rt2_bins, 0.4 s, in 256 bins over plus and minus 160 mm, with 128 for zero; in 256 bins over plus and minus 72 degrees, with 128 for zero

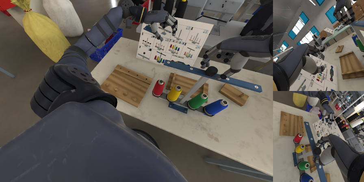R 437 18 309, 2 0 -100, 38 93 1, 43, tips 15 18 124, 24 75 125, 6 75 125, -10 41 64, -22 40 57. L 546 269 278, 36 -49 -79, -45 65 -61, 44, tips 15 -17 125, 24 -77 125, 6 -76 125, -10 -40 66, -22 -39 60. Base. Head 44 60. Camera 98 46 559, 36 35 -87, 70 -72 0

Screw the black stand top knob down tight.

0 128 128 128 127 128 208 142 128 128 128 128 128 128 128 128 128 128 128 129 129 128 129 128 128 128 128 128 128 137 128 128 128 128 128 128 128 128 128 128 128 128 128 128 128 128 128 128 128 128
